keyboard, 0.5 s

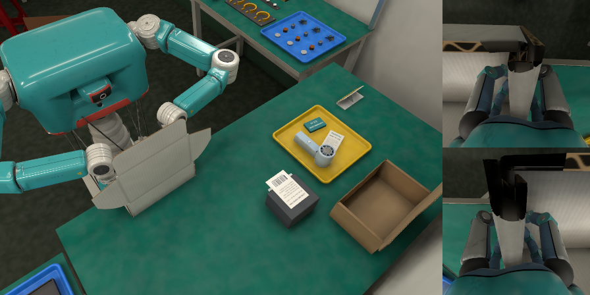R -324 927 476, 2 100 0, 99 -2 -10, 23, tips 0 -20 121, 15 0 120, 0 16 121, -18 0 121. L -145 927 629, 0 100 -1, 8 1 100, 19, tips 0 15 122, 13 0 120, 0 -17 120, -15 0 121. Base. Camera 941, 0 81 59, 100 0 0

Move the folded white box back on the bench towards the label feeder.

R> r11 s1 x23 thumb 0 11 -5 index -13 0 -6 middle 0 -12 -6 ring 13 0 -7 L> r11 x19 thumb 0 -8 -4 index -11 0 -7 middle 0 11 -6 ring 11 0 -7
